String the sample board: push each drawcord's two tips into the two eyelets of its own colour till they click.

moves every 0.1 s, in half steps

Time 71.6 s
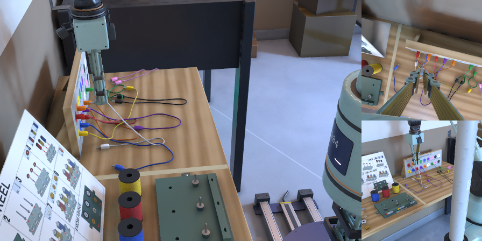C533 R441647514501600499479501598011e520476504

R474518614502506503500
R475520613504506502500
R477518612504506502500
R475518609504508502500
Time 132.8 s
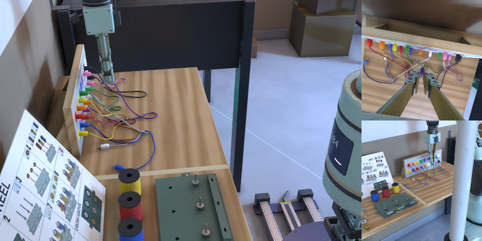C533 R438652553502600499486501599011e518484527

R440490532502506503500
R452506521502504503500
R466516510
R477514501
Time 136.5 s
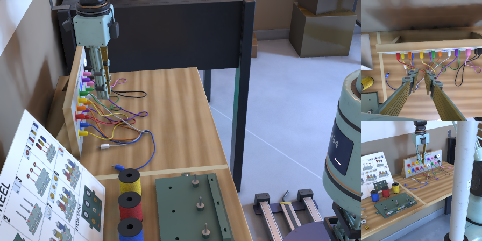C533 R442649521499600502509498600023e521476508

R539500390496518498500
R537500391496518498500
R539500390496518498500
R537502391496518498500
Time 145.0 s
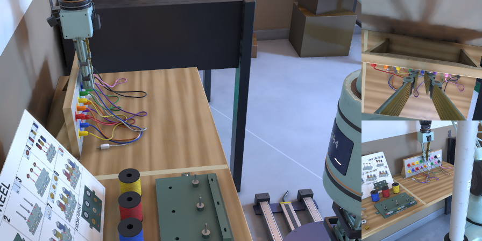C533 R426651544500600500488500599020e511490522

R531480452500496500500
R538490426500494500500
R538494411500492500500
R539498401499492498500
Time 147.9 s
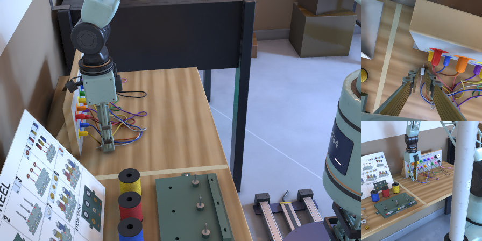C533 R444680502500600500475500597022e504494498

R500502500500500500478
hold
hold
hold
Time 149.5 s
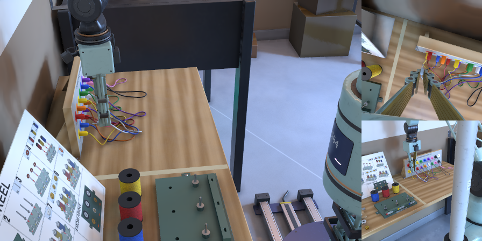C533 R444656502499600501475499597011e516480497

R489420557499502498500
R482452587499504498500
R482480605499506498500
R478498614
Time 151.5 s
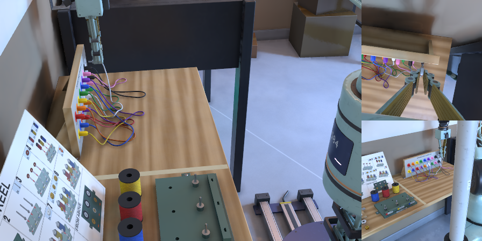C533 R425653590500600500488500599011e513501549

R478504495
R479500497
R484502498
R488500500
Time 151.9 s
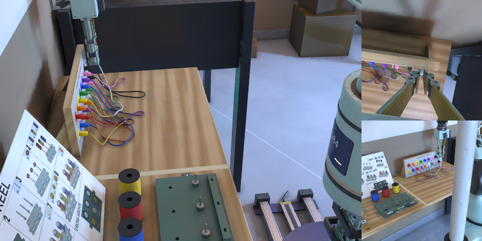C533 R421653589501600500488500599011e510504548

hold
hold
hold
R493498500
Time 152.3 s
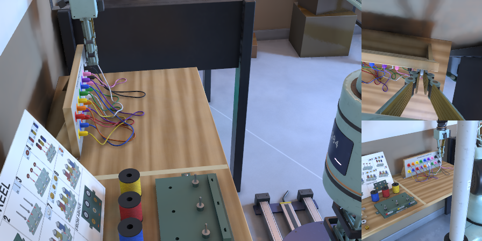C533 R421653589500600500488500599011e510504548

R487498499
R482498497
R480498499
R483498499
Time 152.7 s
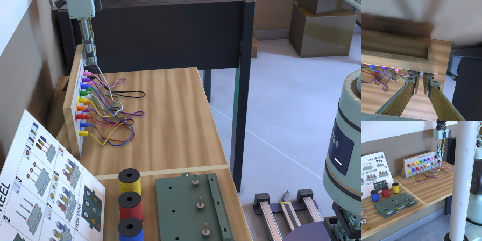C533 R419653589502600500488500599011e509506548

hold
hold
hold
R494500499
R497500499499500503510
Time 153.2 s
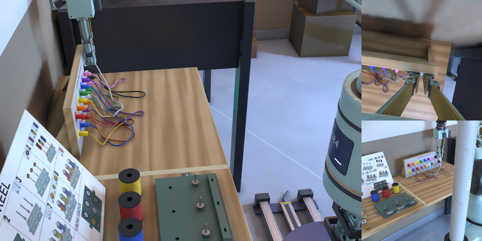C533 R419653589501600500488500599011e509506547

R497500499499500503508
hold
R500500500
R503498501
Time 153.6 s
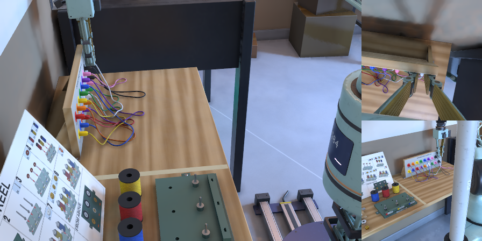C533 R418653589500600500488500599019e509506547

R508492502
R516482502
R531466504
R548454498500500500540
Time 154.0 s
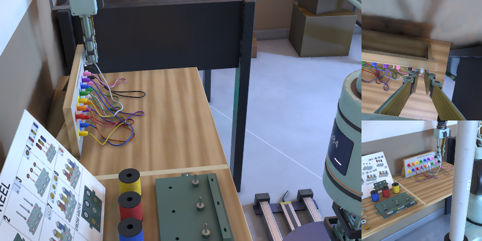C533 R420651589500600500488500599019e512501547

R563448476500500500540
R567454450499500498540
R566460429501500497540
R564464421500500496540
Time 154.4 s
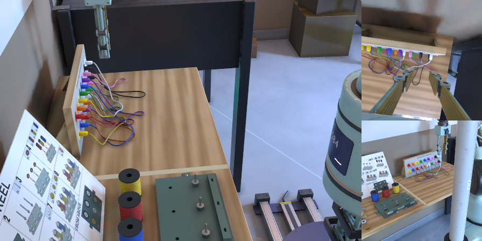C533 R435640581498600501488499599061e523485541

R561466418500500496540
R560468419498500497540
R557470423498500497540
R553474430497498495540
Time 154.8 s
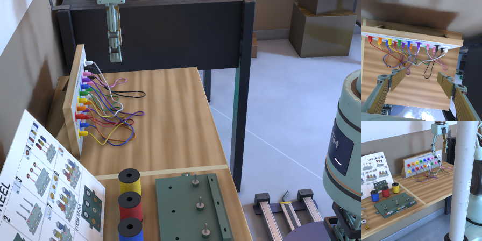C533 R448633564498600502489498599118e532471531

R540480444497498495540
R529486460497500495540
R517492475497500495529
R509496487
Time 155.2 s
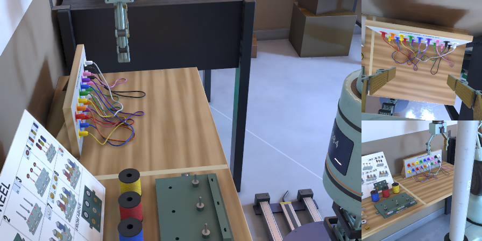C533 R455630555499600501488499599175e537465525

hold
hold
hold
R499502498
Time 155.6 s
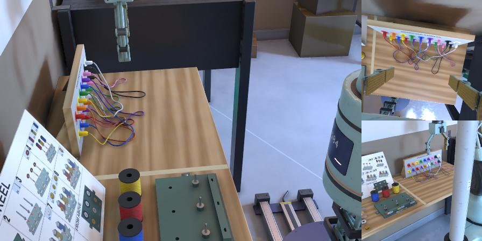C533 R455630555500600500488500599176e537465525

hold
hold
hold
R499500498
hold
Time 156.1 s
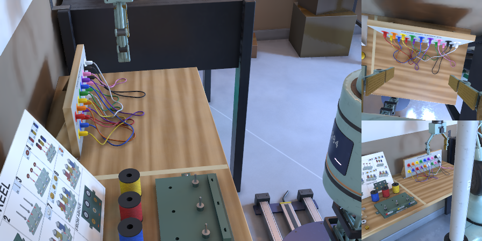C533 R455630554500600500488500599176e537466525

hold
hold
hold
hold
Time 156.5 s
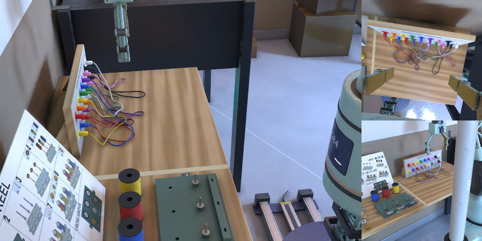C533 R455630554500600500488500599176e537466525

hold
hold
hold
hold
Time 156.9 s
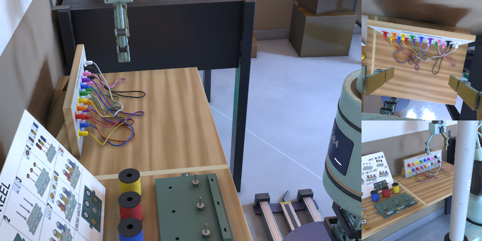C533 R455630554500600500488500599176e537466525

done
